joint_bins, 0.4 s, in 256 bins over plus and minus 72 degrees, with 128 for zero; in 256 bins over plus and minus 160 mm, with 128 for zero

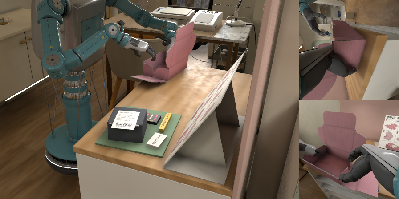R joints 43 43 -37 128 40 -68 74, 500 -108 935, 7 60 -79, 100 -7 4, 59, tips 15 9 124, 21 83 125, 4 84 125. L joints 54 36 -53 92 72 -40 -77, 610 104 845, 70 -13 -70, 12 99 -6, 7, tips 18 -33 124, 21 -55 125, 3 -55 125. Torso joints 249. Base. Camera 1072 -1476 1486, -33 82 -47, 93 38 1

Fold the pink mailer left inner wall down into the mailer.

148 94 96 123 88 84 132 140 128 131 128 128 127 128 128 127 128 128 128 128 128 128 128 128 0 128 128 128 128 128 128 128 128 128 128 128 128 128
